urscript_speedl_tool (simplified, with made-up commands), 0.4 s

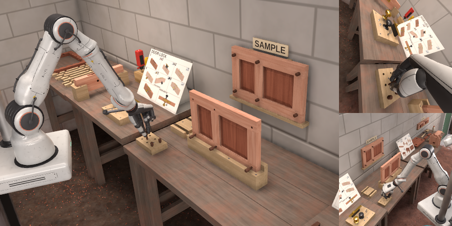R -221 949 1656, 22 97 -3, 17 0 99, 2, tips 22 55 176, 34 77 178, 9 80 178, -14 58 85, -30 58 76. Base. Camera 1044, -5 46 89, 99 10 0

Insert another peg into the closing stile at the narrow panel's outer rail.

speedl(in_tool([-0.099, -0.011, -0.168, -0.39, 0.32, 0.70]), a=5)
rq_move(255)
set_thumb([0.000, 0.013, -0.006])
set_index([0.000, -0.005, -0.001])
set_middle([0.000, -0.005, -0.004])
set_ring([-0.002, 0.002, -0.007])
set_little([-0.002, 0.003, -0.007])
set_base([0.000, 0.000, 0.000])
